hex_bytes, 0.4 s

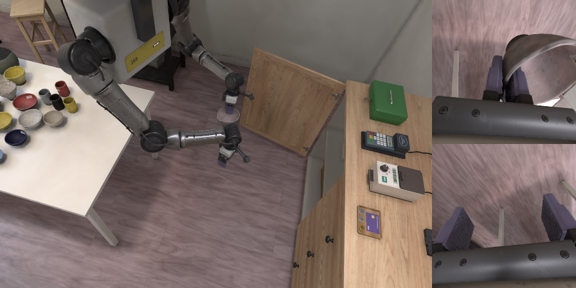R 123 1143 721, 0 100 0, -56 0 -83, 94. L 139 1144 1009, -5 96 -29, -21 -29 -93, 9. Base. Camera 2057, 5 82 57, 100 -6 0

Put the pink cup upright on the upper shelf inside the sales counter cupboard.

800800800800800800000800800800800800800FECD959DD783
